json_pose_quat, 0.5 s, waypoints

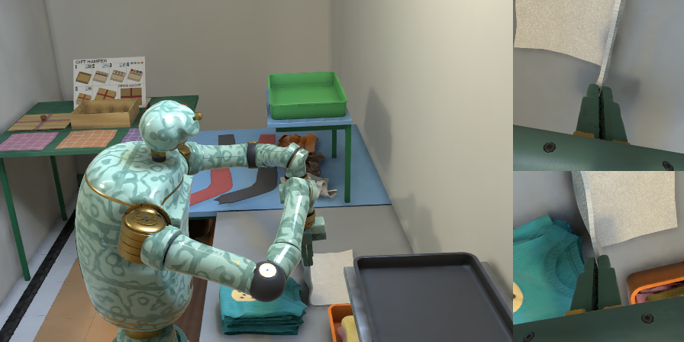R 495 -67 135, 9 1 -100, 100 3 9, 3. L 487 179 132, 8 0 -100, -100 -3 -8, 2. Base. Camera 424 -1491 1027, -4 92 -40, 100 2 -5
{"right": {"position": [0.495, -0.067, 0.135], "rotation": [0.028, 0.695, 0.717, 0.036], "gripper": 0.003}, "left": {"position": [0.487, 0.179, 0.132], "rotation": [0.027, -0.715, 0.698, -0.027], "gripper": 0.002}, "base": [0.000, 0.000, 0.000]}

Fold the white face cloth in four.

{"right": {"position": [0.531, -0.071, 0.128], "rotation": [0.021, 0.698, 0.715, 0.031], "gripper": 0.000}, "left": {"position": [0.524, 0.176, 0.124], "rotation": [0.022, -0.713, 0.700, -0.022], "gripper": 0.000}, "base": [0.000, 0.000, -0.001]}
